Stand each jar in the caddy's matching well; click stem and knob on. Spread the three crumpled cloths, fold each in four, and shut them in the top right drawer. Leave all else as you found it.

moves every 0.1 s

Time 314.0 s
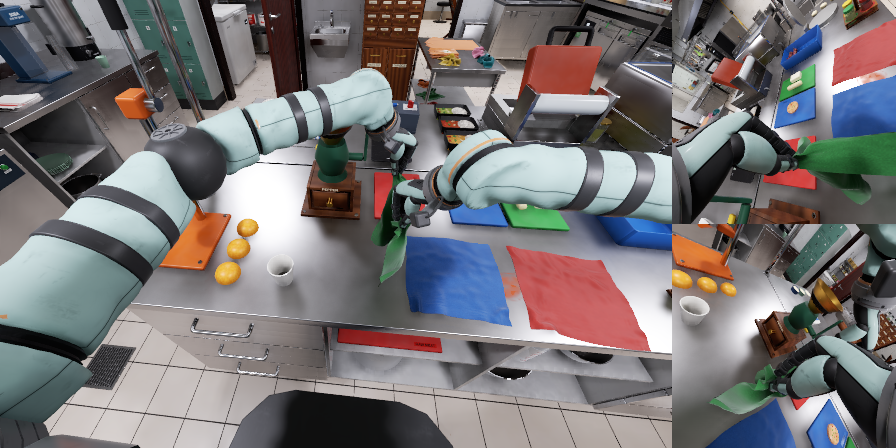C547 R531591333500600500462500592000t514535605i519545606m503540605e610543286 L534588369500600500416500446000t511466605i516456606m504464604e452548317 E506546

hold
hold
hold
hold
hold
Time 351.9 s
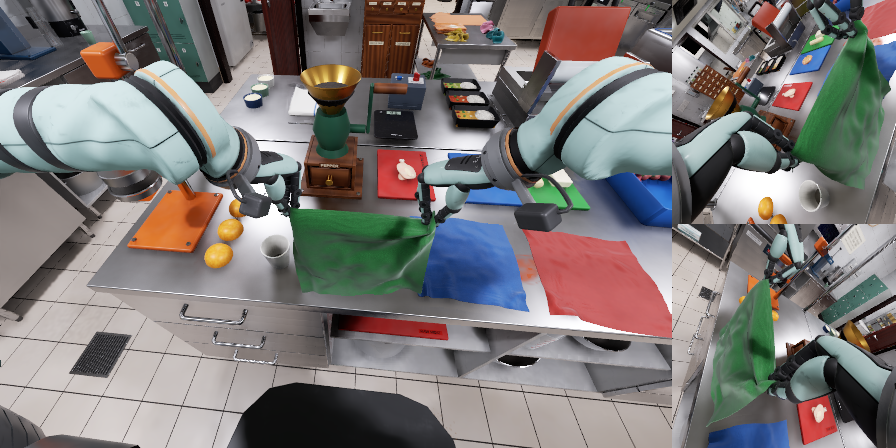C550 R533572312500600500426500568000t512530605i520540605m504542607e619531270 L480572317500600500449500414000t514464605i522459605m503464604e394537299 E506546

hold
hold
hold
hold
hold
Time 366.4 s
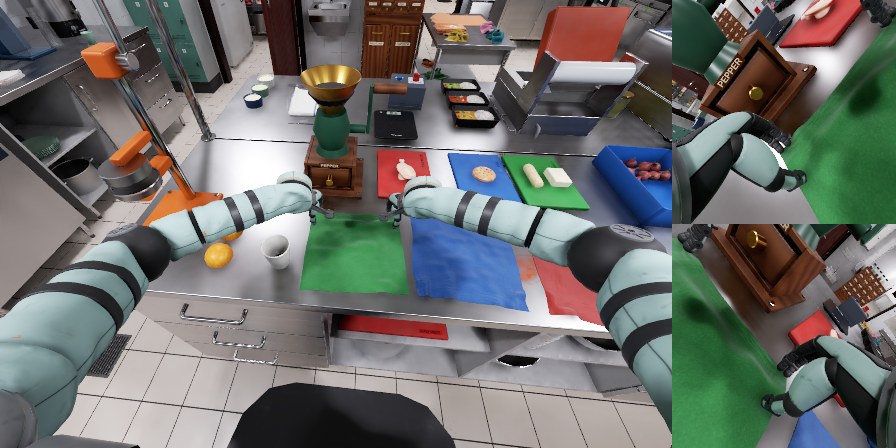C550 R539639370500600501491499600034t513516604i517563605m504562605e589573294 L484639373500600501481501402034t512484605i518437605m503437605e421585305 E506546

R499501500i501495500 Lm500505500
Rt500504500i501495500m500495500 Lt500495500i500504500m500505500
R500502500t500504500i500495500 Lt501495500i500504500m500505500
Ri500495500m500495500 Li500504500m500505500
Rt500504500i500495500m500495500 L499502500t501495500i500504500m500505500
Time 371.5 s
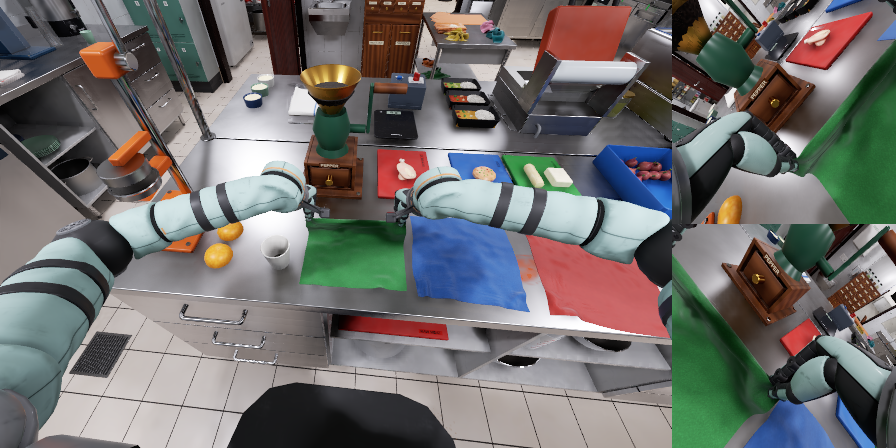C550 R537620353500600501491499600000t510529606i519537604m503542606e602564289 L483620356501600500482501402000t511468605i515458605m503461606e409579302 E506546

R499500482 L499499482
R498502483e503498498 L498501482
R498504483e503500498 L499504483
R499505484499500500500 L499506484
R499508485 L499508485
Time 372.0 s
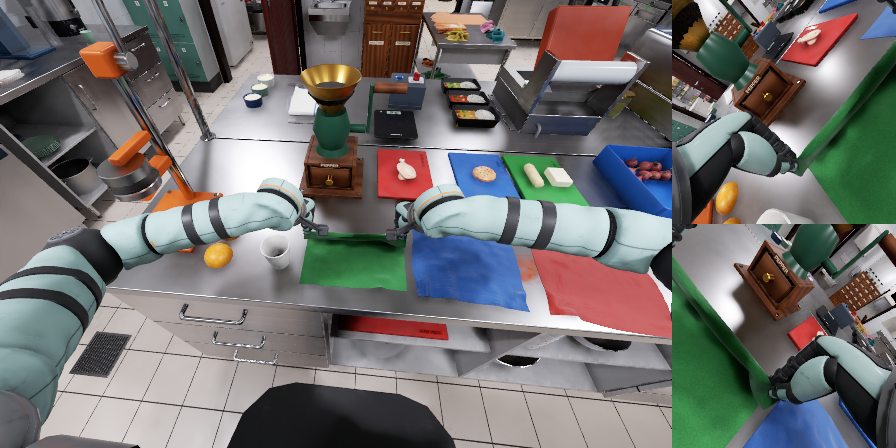C550 R536621344500600501491499600000t510529606i519537604m503542606e605564287 L482621347501600500482500402000t511468605i515458605m503461606e406581299 E506546

R499510486 L499509486499500500500e497503496
R499511487 L499510487
R499512488 L499512488
R499512489 L499513489
R499512489 L499512489
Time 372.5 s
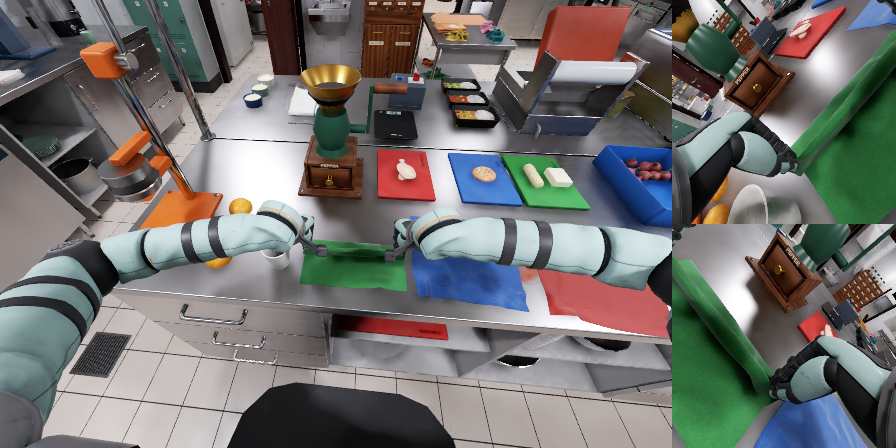C550 R536629337500600500491500600000t510529606i519537604m503542606e606569285 L481629340501600500482500402000t511468605i515458605m503461606e404585297 E506546

R499512489 L499512488
R499512489 L500512489
R499511490 L500511490
R499509491 L500509491
R500506493 L499506493
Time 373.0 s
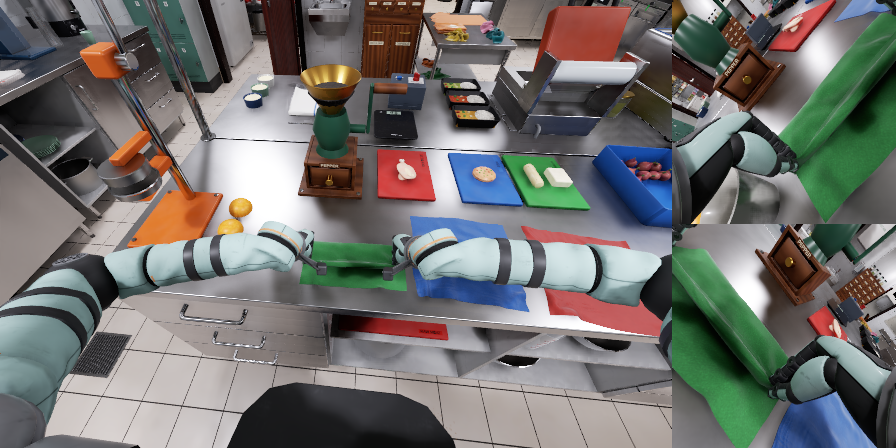C550 R535636332500600500491500600000t510529606i519537604m503542606e606574283 L481635335501600499482500402000t511468605i515458605m503461606e404589293 E506546

R500503496 L499503496
L500501498
hold
R500499499
hold
hold
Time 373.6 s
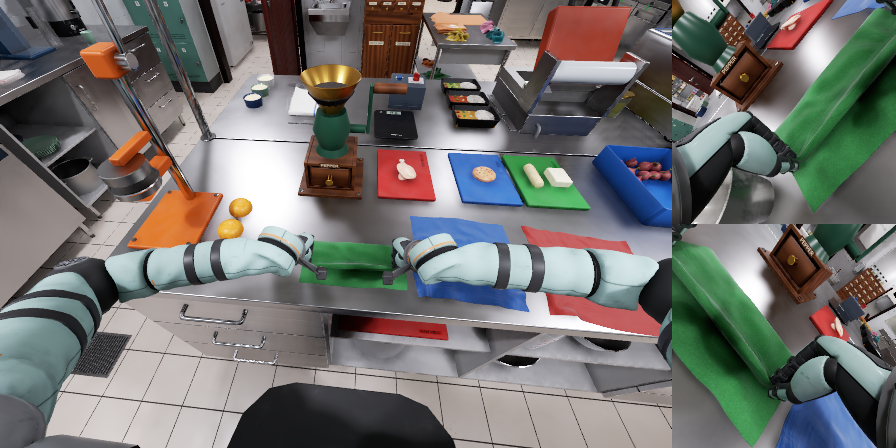C550 R535637331500600500491500600000t510529606i519537604m503542606e606575282 L481637334501600499482499402000t511468605i515458605m503461606e404590293 E506546

R500499498i497492496 L500499498
R500500498t503513495i499500499m500500498 Lt503489496i502506498m500498499
R500500498t502496499i500515503m500515500 L500499497t502507499i502489501m500483501
R500499497t502483499i499527502m500523500 L500499497t501520499i502476500m500475500
R499498496t502479500i499527500m500521500 L500499496t501522499i501474499m500474499
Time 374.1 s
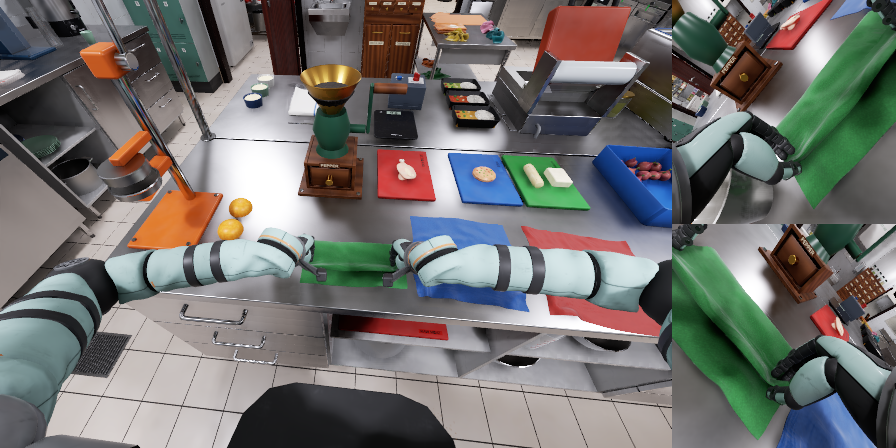C550 R535637330500600500491500600023t512522605i520555606m503558606e606575282 L481637333501600499482500402022t513478605i517444606m503443606e404590292 E506546

R499498496t501484500i498519499m500514499 L500499496i501482499m500484499
R500498495t500493499i498508499 L499499495t500507500m500493500
R500499495t500498500i499502500 L499499494i500499500
R500499494 L500498494
R500498494 L500498495
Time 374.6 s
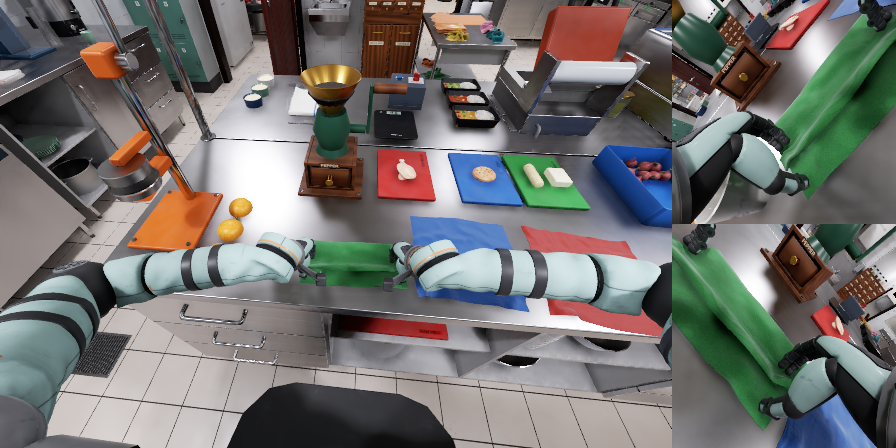C550 R535637328500600500490500600045t513511605i518568605m503568605e607575281 L481637331501600499482500402045t513489605i518432605m503432606e403591292 E506546

R500498495 L500499495
R499499495 L499499495
R499499494 L500498494
R500499493 L500498493
R500499493 L500499493
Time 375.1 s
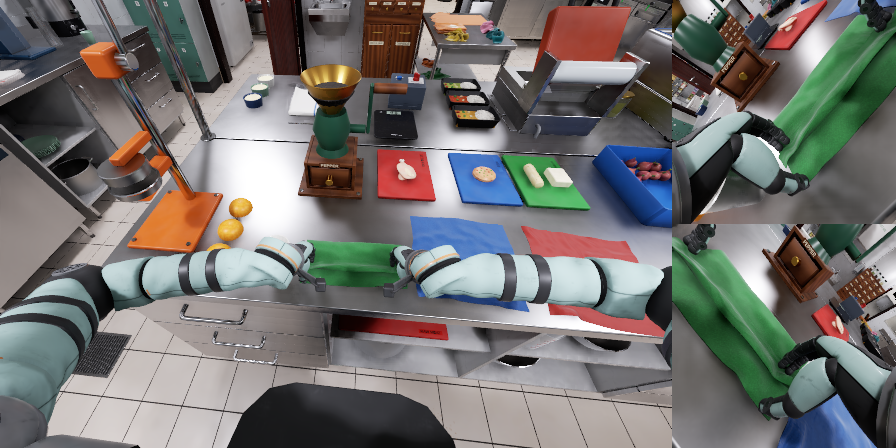C550 R535637325500600500490500600044t513511605i518568605m503568605e607576280 L481637328501600499482500402045t513489605i517432605m503432606e403592291 E506546

R500499494 L499499494
R499498496
L500499498
hold
R500499499
hold
R500500497 L500499497
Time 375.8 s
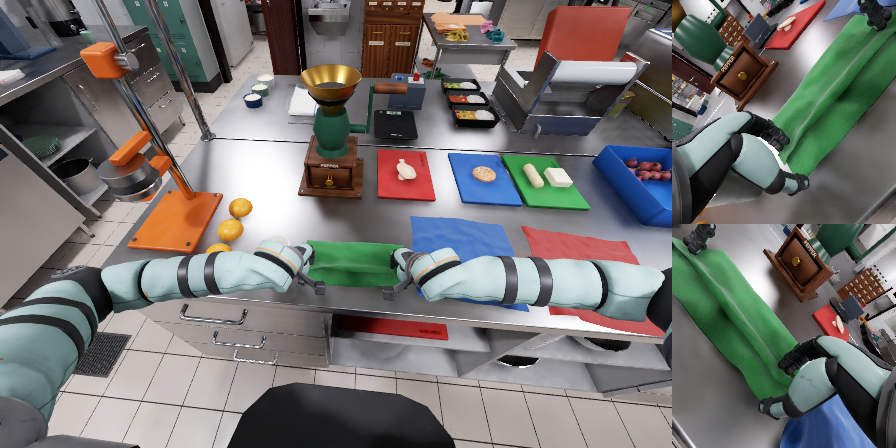C550 R535637324500600500491500600044t513511605i518568605m503568605e608576280 L481637327501600499482499402045t513489605i517432605m503432606e402592290 E506546

R500500496 L500500496
R500500494e500498501 L500500494
R500500493 L500499493
R500499492 L500499492
R500499490 L499499490e499499500
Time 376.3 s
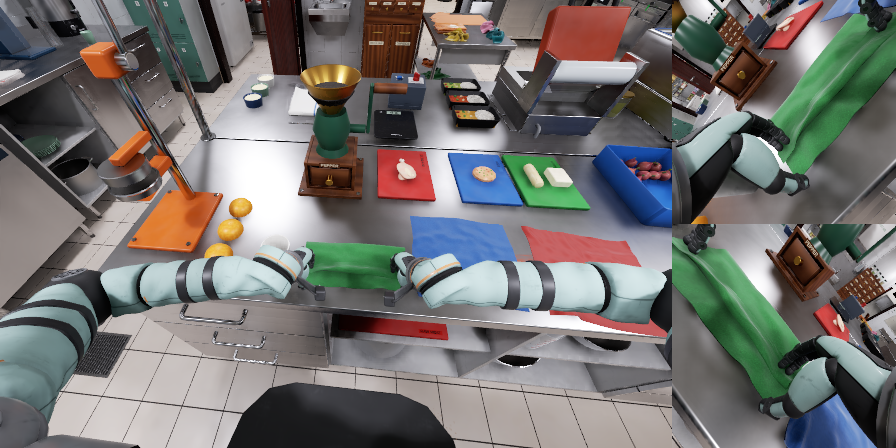C550 R535638321500600500491500600045t513511605i518568605m503568605e608576280 L481637324501600499482500402045t513489605i517432605m503432606e402593289 E506546

R500499490 L499499489
R499499490 L499499490
R499499490 L500499491
R500499490 L500499490
R500499490 L499499490
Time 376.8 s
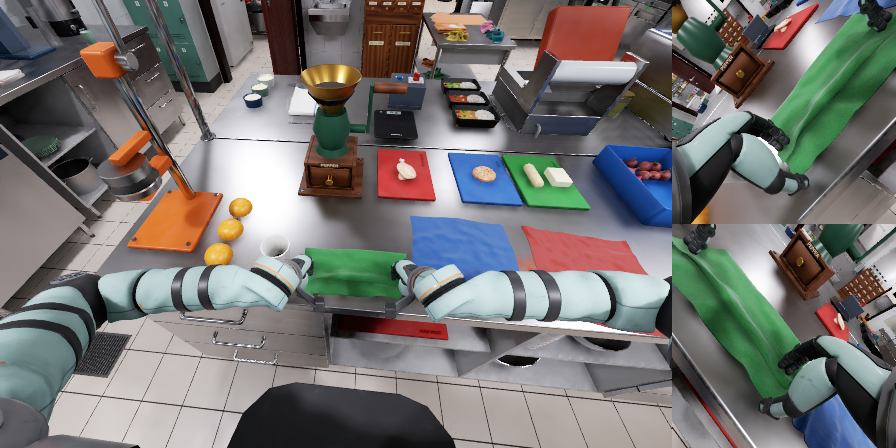C550 R535638316500600500490500600045t513511605i518568605m503568605e609578278 L480637319501600499482500402045t513489605i517432605m503432606e401594288 E506546

R499498490 L499499490
R499498491 L500499491
R500499492 L500499492
R500499493 L500499493
R500499494 L500499495m500501500
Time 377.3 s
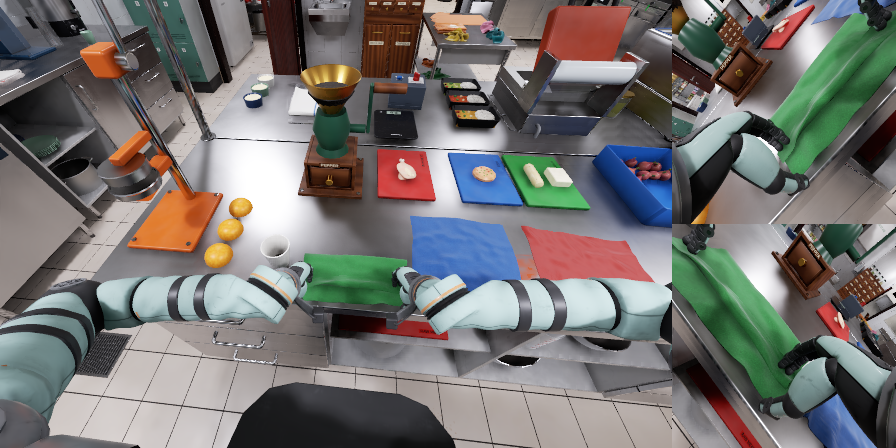C550 R535638312500600500491500600045t513511605i518568605m503568605e610579277 L480638315501600499482500402045t513489605i517432605m503432606e401595286 E506546

L500498497m500501499
hold
hold
R500499501 L500499501
R500499503 L500499503
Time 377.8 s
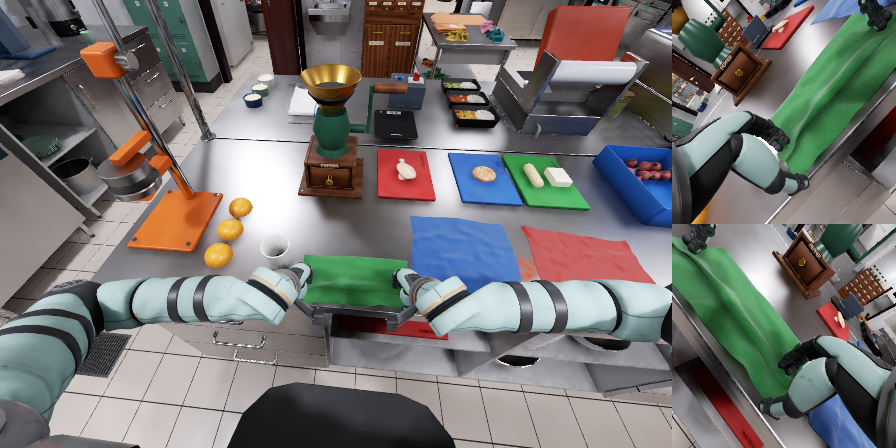C550 R535638311500600500491500600044t513511605i518568605m503568605e610579277 L480638315501600499482499402044t513489605i517432605m503433605e401596286 E506546

R500498506 L501499506m500499501
R501498509 L501499509
R502499512 L502499511
R502499513 L502499513
R501497513 L502497513
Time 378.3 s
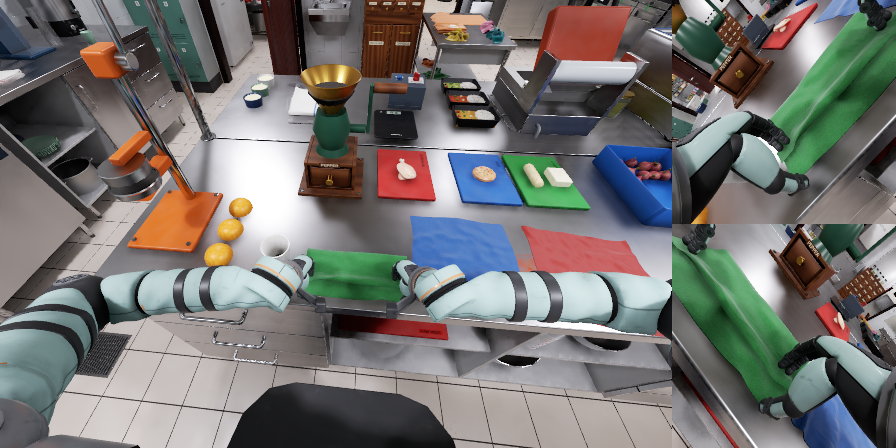C550 R535638317500600500491500600044t513511605i518568605m503568605e609578278 L481638320501600499482499402044t513489605i517432605m503432605e402594288 E506546

R501495513e498492506 L501496512
R501491508 L501491508
R500486502 L500486503
R500484499 L500484499
R500484498 L500484498e500491506
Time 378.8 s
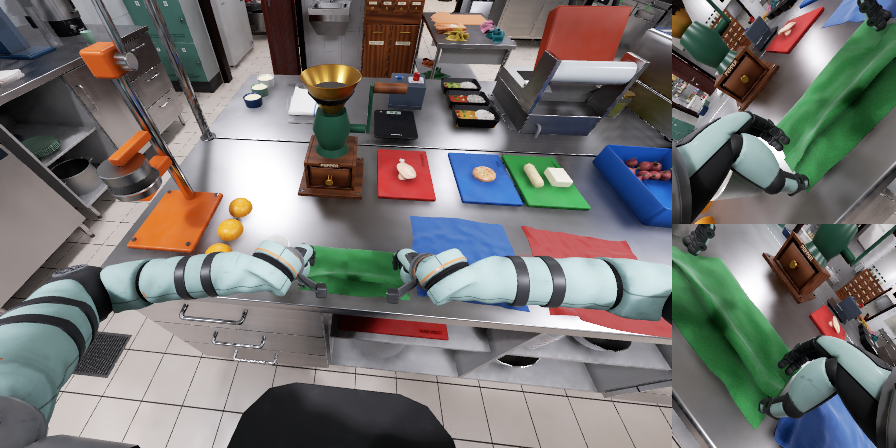C550 R536633321500600500491500600044t513511605i518568605m503568605e609573280 L481633324501600499482499402044t513489605i517432605m503432606e403592291 E506546

R500485499 L500485498
R500487499 L500488499
R500491499 L500491499
R500494499 L500494499
L500496499
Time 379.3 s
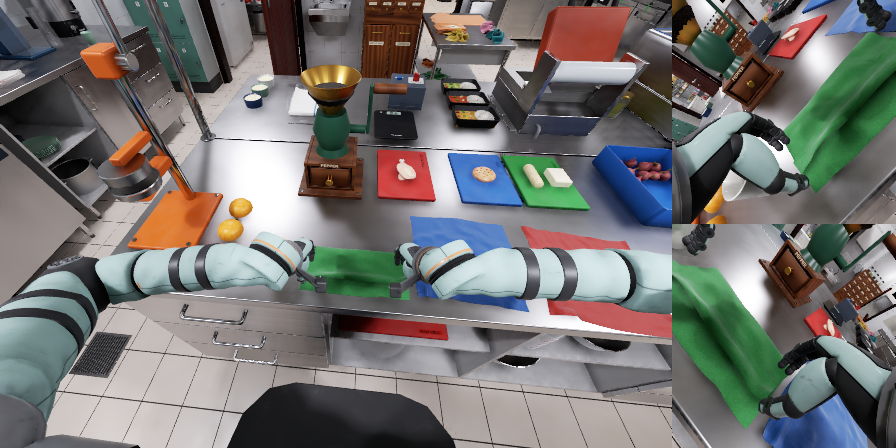C550 R536628321500600500491500600044t513511605i518568605m503568605e610570280 L482628324501600499482500402044t513489605i517432605m503432606e403589293 E506546

hold
hold
hold
R500499501t500505500i500495500m500495501 L500499502t500495500i500505500m500505500
R500499505500501500500 L501500505
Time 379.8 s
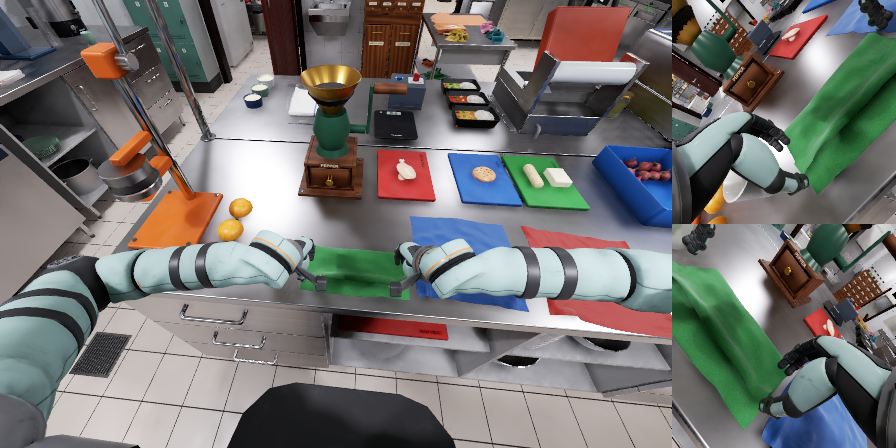C550 R536628322500600500491500600040t513513605i518565605m503566605e610570281 L482628325501600499482499402040t513487605i517435605m503434606e403589293 E506546

R501499510499502500500t500502500i500499500m501500500 L503500510500500501500t500499500i500501500m500501500
R502500515499503500500t500506499i500497499m500499499 L504500516499501501500t500494499i500503500m500502499
R502501519499503499500t500502500i500499500m500499500 L505501521t500498500i500501500m500501500
R502502521499504500500t500505500i500496500m500497500 L506501523499500500500t500495499i500504499m500503499
R502504520499504500500t500510498i500493499m500495499 L506503523t500501500i501500500m500501500
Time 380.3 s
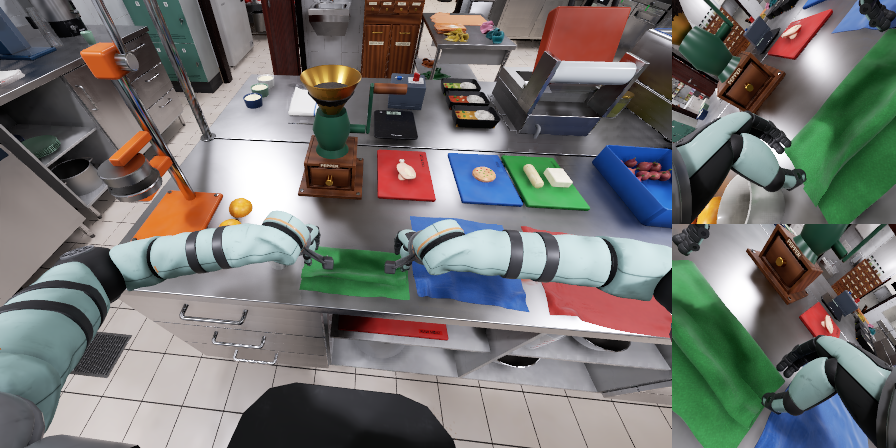C550 R537629330500600498496502600033t513517605i518562605m503563605e607570283 L484629334500600497481497402033t513483604i517438605m503437605e406588296 E506546

R502506519499503500500t500499500i500501500m500499500 L505506522500500501500i500499500
R501510514i500503500m500501500 L504509517
R501512509500501500500 L502512510500500500500
R501509504 L501510505
R500505501 L500506502
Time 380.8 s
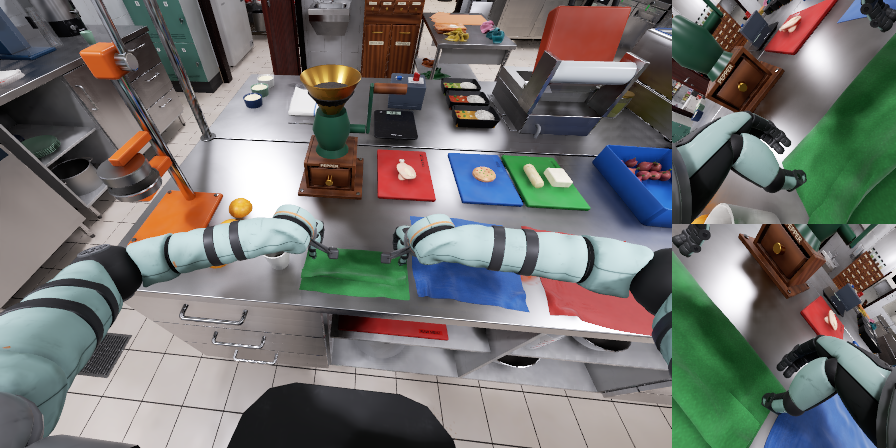C550 R537635337500600496499504600033t513517604i518563605m503563605e604573284 L486635342499600496481496402034t513484604i517437605m503437605e410589297 E506546

L500502500
hold
R500499499
hold
hold
R500500500 L500500499
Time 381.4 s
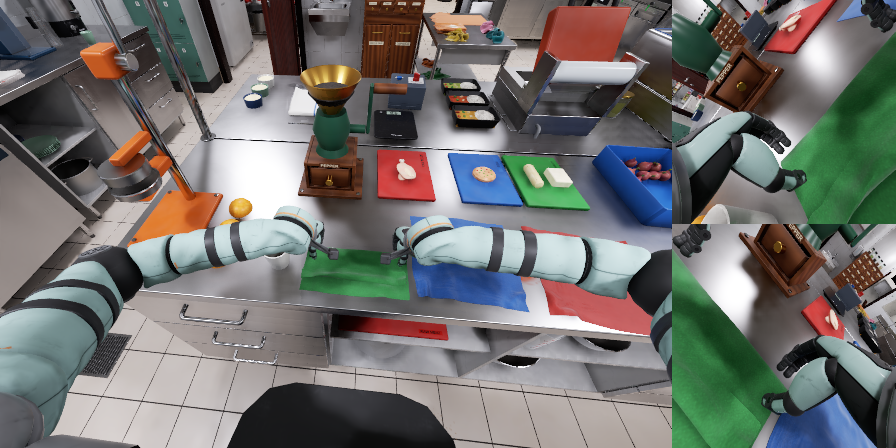C550 R537635337500600496499504600034t513517604i518563605m503563605e604574284 L486635343499600497481497402034t513484604i517437605m503437605e411589297 E506546

R501501500 L500501499500500499500
R500502499 L500501499
R500502499e498499502 L500502499
R500502499 L500502499
R500502499 L500502499
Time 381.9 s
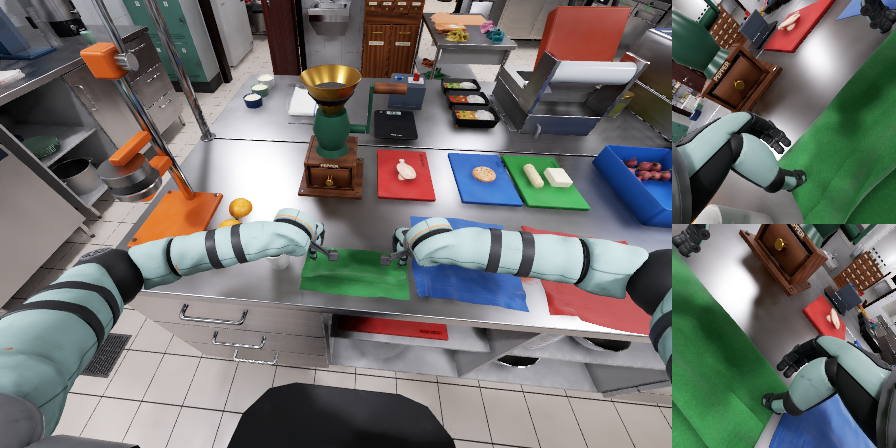C550 R538637338500600496499504600034t513517604i518563605m503563605e604574285 L486637343500600497481497402034t513484604i517437605m503437605e411590297 E506546

R500502499 L500502499
R500502499 L500502499
R500502499 L500502499
R499502499 L500502499
R499502499 L500502499
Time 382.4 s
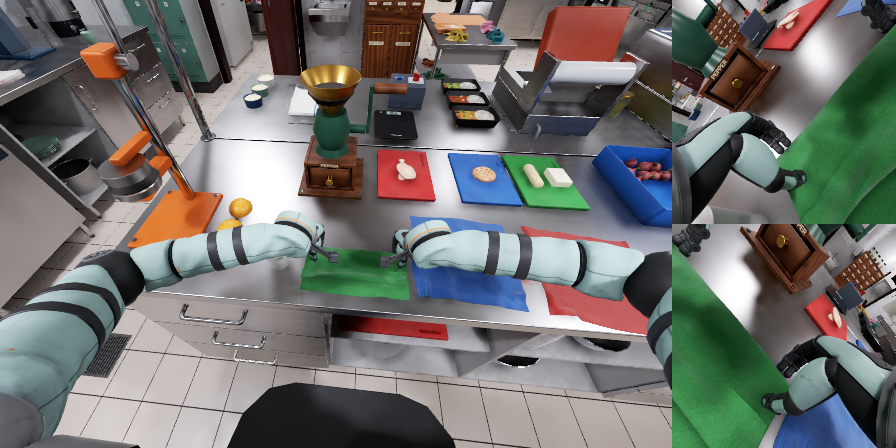C550 R538639338500600497499503600033t513517604i517562605m503563605e603575285 L486639343500600497481497402034t513484604i517437605m503438605e411591297 E506546

R500499499t500499500 L500499499
Rt500499500 Lm500499501
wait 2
Lm500498501
Ri500500501
hold
Lm500498501
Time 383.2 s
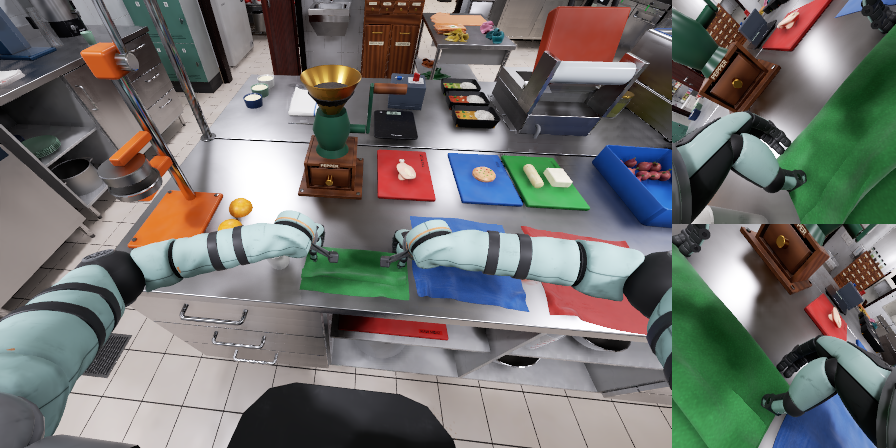C550 R538639338500600497499503600034t513516604i517562606m503563605e603575285 L486639343500600497481497402034t513484604i517437605m503438605e411591297 E506546

R499500499 L499500499
R499501499i501501500 L499501499m501497501
hold
L500502499m500497501
hold
R500501499
L500501499
Ri500501500
hold
Rt500502500i500498500m500498500 Lt500498500i500502500m500500501
Rt500505500i500495500m500496500 Lt500495500i500504500m500504500
Rm500496500
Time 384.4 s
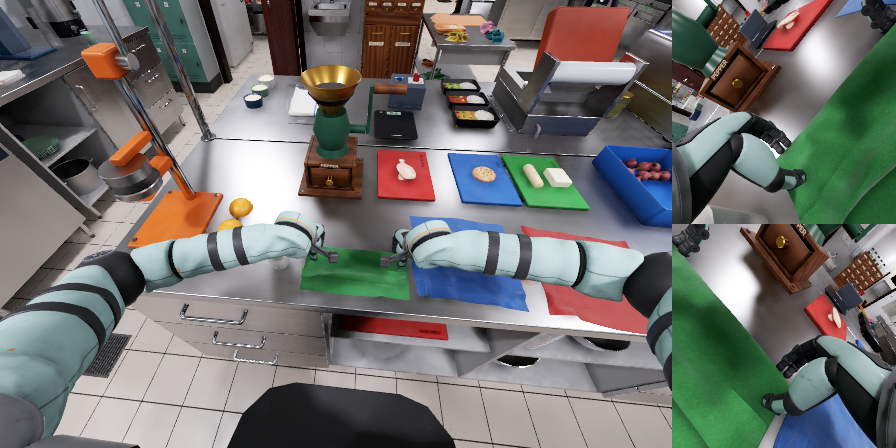C550 R538639338500600497499503600033t513517604i518562605m503562605e603575285 L486639343500600497481497402033t513483604i517438605m504438605e411591297 E506546

Rt500505500i500494500m500496500 Lt500496500i500504500m500504500
Rt500504500i500494500m500496500 Lt500496500i500504500m500504501
Rt500504500i500494500m500496500 Lt500496500i500504500
Rt500504500i500494500m500495500 Lt500496500i500504500m500504501
Rt500504500i500493499m500496500 L500502499t500495500i500504500m500504500
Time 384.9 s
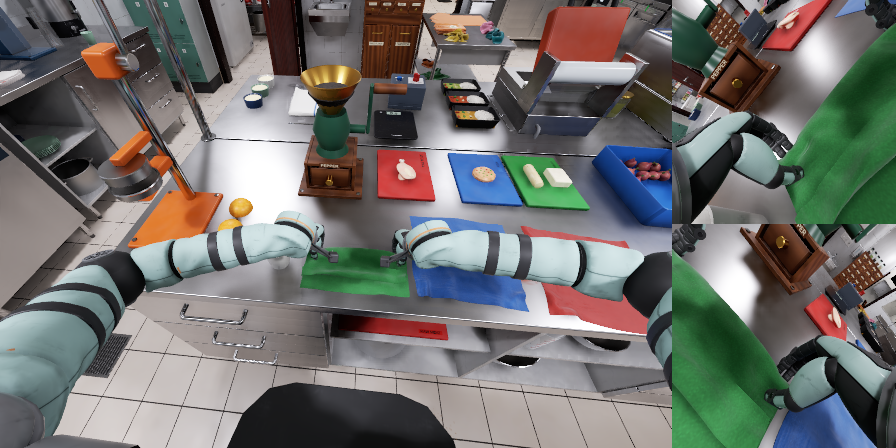C550 R538639338500600497499503600019t513523605i518555606m504555605e603575285 L486639343500600497481497402021t513478605i517444605m504446605e411591297 E506546

Rt500504500i499493499m500495500 Lt500495500i500504500m500504500
Rt500505500i499494500m500495500 L499501499t500495500i500504500m500504500
Rt500505500i500495500m500495500 Lt501494499i500505500m500504500
Rt500505500i500495500m500495500 Lt500493499i500505500m500504500
Rt500506500i500494500m500495500 L500502500i500505500m500504500
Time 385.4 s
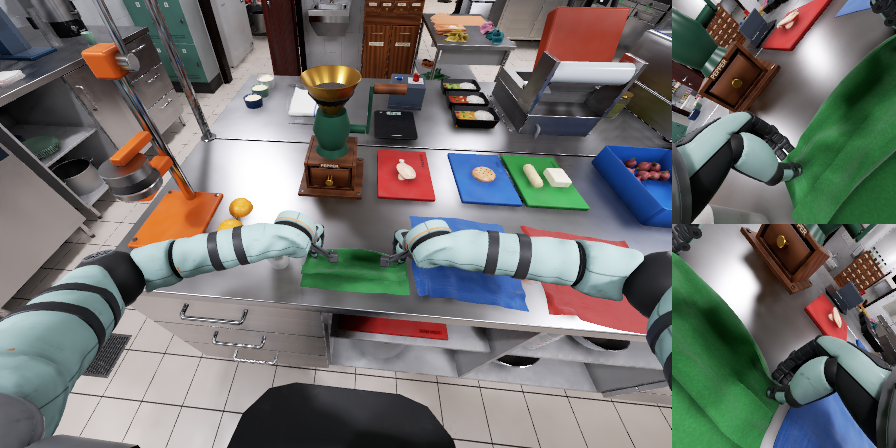C550 R538639338500600496499504600007t512528605i518547606m504548605e603575285 L486639343500600497481497402011t513474605i517450605m504451605e411591297 E506546

Rt500506500i500494500m500495500 Li500505500m500504500
Rt500507500i500493499m500495500 Lt501500500i500505500m500505500
Rt500503499i500494498m500494499 Lt500501500i500506500m500505500
Rm500494499 Li500507499m500505500
Rt501509498m500497499 Li500507498m500506499
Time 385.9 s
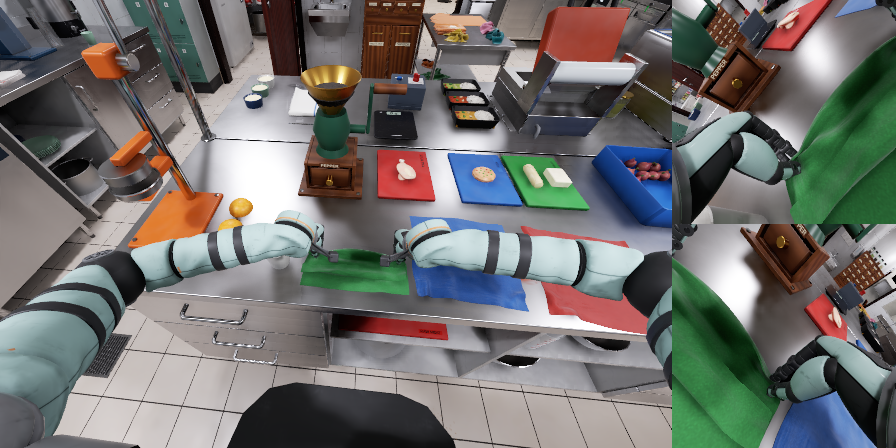C550 R538638338500600496499504600001t512529606i518541605m503542606e603575285 L486639343500600497481497402004t513473605i518457606m504457606e411591297 E506546

R500501499t501515496i499494498m500497498 Lt500498499i500503499m500502499
Rt501517495i499493497m500497497 Lt500492499i500504499m500502499
Rt501517495 L499501498t501487497i499505498m500503498
R500500499 Lt501487497i499506498
Lt501488496i499508497m500504498
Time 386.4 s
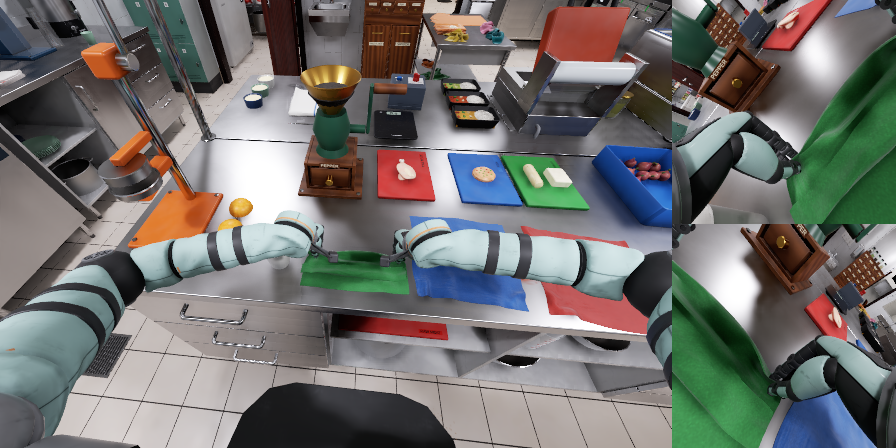C550 R538638338500600496499504600000t512531606i519542606m502544606e603575285 L486639343500600497481497402002t513472605i518458605m503458606e411591297 E506546

L500502500
Lt501488497
R500501500
hold
Lm501504498
hold
Lt501487496
hold
R500500499 L500501499
hold
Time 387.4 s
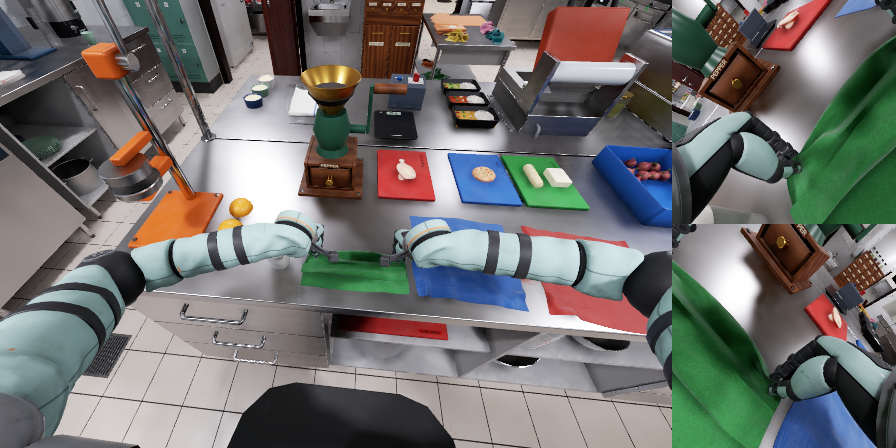C550 R538638338500600496499504600000t512531606i519542606m502544606e603575285 L486639343500600497481497402001t513472605i518459605m504458605e411591297 E506546

hold
L499502499
hold
R500501500
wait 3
R500498499 L500499499
R500494499t502519493i498488495m501493497 L500495499t501483494i498511495m500506497
